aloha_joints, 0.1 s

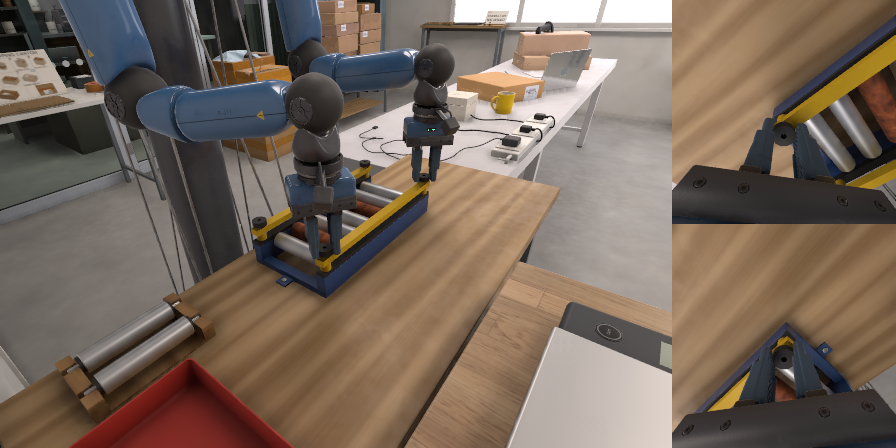R joints -13 2 96 0 -99 -130, 442 -129 96, 0 0 -100, -59 -81 0, 24. L joints -1 2 97 0 -99 130, 449 210 96, 0 0 -100, -77 -64 0, 26. Torso joints 845. Base. Camera 766 -497 435, -54 66 -52, 79 61 -4
[-0.011, 0.033, 1.690, 0.004, -1.720, 2.273, 0.27, -0.234, 0.043, 1.680, 0.003, -1.722, -2.273, 0.26, 0.845, 0.000, 0.000, 0.000]

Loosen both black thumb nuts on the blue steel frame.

[-0.006, 0.035, 1.689, 0.002, -1.726, 2.762, 0.16, -0.239, 0.044, 1.681, 0.003, -1.725, -2.766, 0.15, 0.845, 0.000, 0.000, 0.000]
